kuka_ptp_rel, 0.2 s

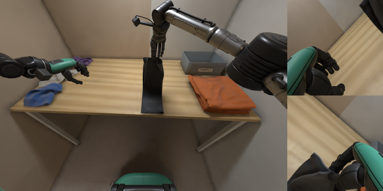R joints 103 13 -83 54 68 -78 44, 682 -57 255, -10 1 -100, 99 -5 -10, 0, tips 15 38 124, 21 52 126, 6 52 126, -12 47 122, -28 49 109. L joints 38 89 -29 119 82 -34 9, 521 294 225, 32 -14 -94, -85 40 -35, 31, tips 15 -24 124, 21 -69 125, 4 -69 125, -13 -70 122, -28 -72 109. Torso joints 247. Base. Head 0 39. Camera 138 0 500, 69 0 -72, 0 -100 0

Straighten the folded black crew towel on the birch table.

R: PTP_REL {A1 0.57, A2 1.35, A3 0.25, A4 2.96, A5 -0.27, A6 -0.93, A7 1.38}
L: GRIP(30.7)
